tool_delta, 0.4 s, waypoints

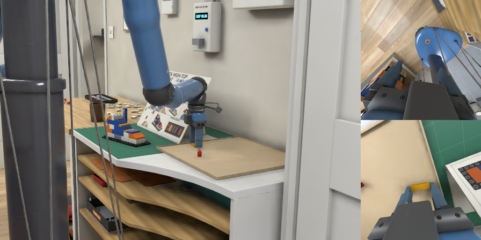R 66 430 1718, 0 100 0, -31 0 95, 49. L -516 352 1514, -2 100 -9, 93 -1 -36, 94. Base. Camera 451, 0 19 98, 100 -1 0

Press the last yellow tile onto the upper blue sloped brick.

R500500498500500500497 B500500500
